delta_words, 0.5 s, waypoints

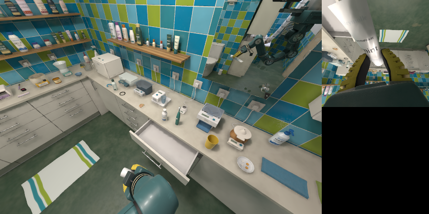R -112 477 103, -45 82 36, -40 18 -90, 30. Base. Head -25 45. Camera 1652, 0 71 71, 100 0 0

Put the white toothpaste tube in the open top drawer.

R right 1 up 1 away 1 tipaway 0 close 6 B503494489 E501500
